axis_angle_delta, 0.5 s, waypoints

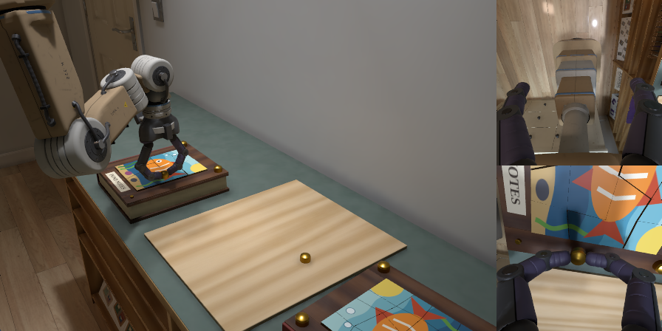R 115 -521 73, -1 0 -100, 16 -99 0, 15, tips 0 -17 129, 0 14 130. L 282 -30 330, 0 0 -100, 0 -100 0, 126, tips 0 75 146, 0 -74 147. Base. Camera -774 -176 551, 76 -48 -44, -55 -84 -3

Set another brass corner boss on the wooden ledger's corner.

right position: 13.3 6.4 0.0; rotation: 0.29 -0.95 0.06 0.6; gripper: 0.0; thumb: 0.0 0.3 -0.1; index: 0.0 -0.6 -0.3
left position: 0.0 0.0 0.0
